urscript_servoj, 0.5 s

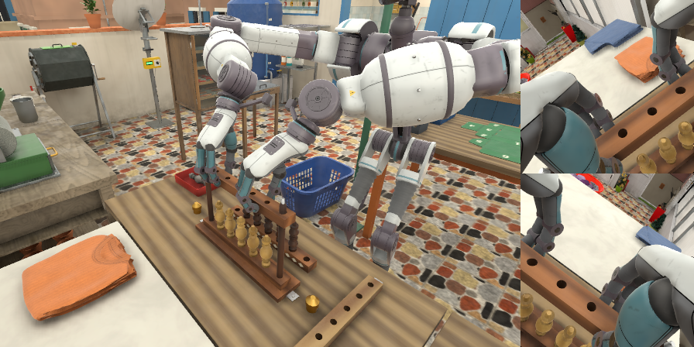R joints 130 48 -108 106 64 -57 67, 795 -158 225, -1 7 -100, 100 6 0, 30, tips 22 32 153, 34 85 155, 9 81 154. L joints 133 32 -113 99 71 -47 64, 811 1 226, -3 -10 -99, -96 29 0, 30, tips 22 -33 153, 33 -86 155, 9 -81 154. Torso joints 436. Base. Camera 1247 396 623, -65 -59 -49, -67 74 0
servoj([2.2729, 0.8365, -1.8897, 1.8533, 1.1179, -0.9906, 1.1616]) # right
rq_move(190) # right
set_thumb([0.022, 0.032, 0.153]) # right
set_index([0.034, 0.085, 0.155]) # right
set_middle([0.009, 0.081, 0.154]) # right
servoj([2.3230, 0.5607, -1.9702, 1.7248, 1.2307, -0.8240, 1.1105]) # left
rq_move(190) # left
set_thumb([0.022, -0.033, 0.153]) # left
set_index([0.033, -0.086, 0.155]) # left
set_middle([0.009, -0.081, 0.154]) # left
set_torso([0.436])
set_base([0.000, 0.000, 0.0000])

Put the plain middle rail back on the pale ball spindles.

servoj([2.1867, 0.8255, -1.9324, 1.8448, 0.9956, -0.9236, 1.2345]) # right
rq_move(223) # right
set_thumb([0.024, 0.063, 0.143]) # right
set_index([0.031, 0.066, 0.150]) # right
set_middle([0.008, 0.068, 0.149]) # right
servoj([2.2360, 0.5470, -2.0101, 1.7133, 1.1030, -0.7624, 1.1845]) # left
rq_move(223) # left
set_thumb([0.022, -0.067, 0.141]) # left
set_index([0.031, -0.065, 0.149]) # left
set_middle([0.008, -0.067, 0.148]) # left
set_torso([0.437])
set_base([0.000, 0.000, -0.0001])
